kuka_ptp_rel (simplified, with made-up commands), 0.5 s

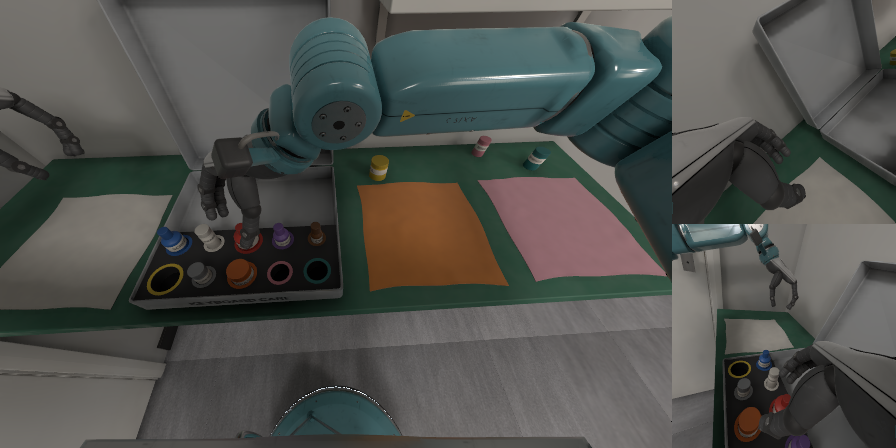R joints 119 13 -88 110 -96 50 -116, 417 144 124, -34 29 -90, 66 75 -1, 58, tips 15 10 125, 22 83 125, 4 84 125. L joints 101 89 -61 102 101 -73 9, 524 437 152, -3 -21 -98, -99 15 0, 43, tips 15 -18 124, 21 -76 126, 4 -76 126. Torso joints 115. Base. Camera 235 0 374, 59 0 -81, 0 -100 0

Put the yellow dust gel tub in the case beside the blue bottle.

R: PTP_REL {A1 -0.29, A2 16.65, A3 -1.15, A4 10.29, A5 -8.66, A6 2.79, A7 13.29}
R: GRIP(58.5)
